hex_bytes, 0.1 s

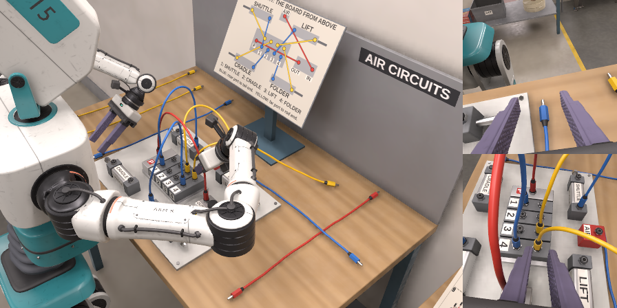R -77 876 995, -40 77 50, 79 2 61, 23. L -439 953 1200, -64 63 -45, -57 0 82, 62. Base. Camera 1000, 0 64 77, 100 0 0

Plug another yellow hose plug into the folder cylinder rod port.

7D28756E981179389DD10800800800800800800847800800800
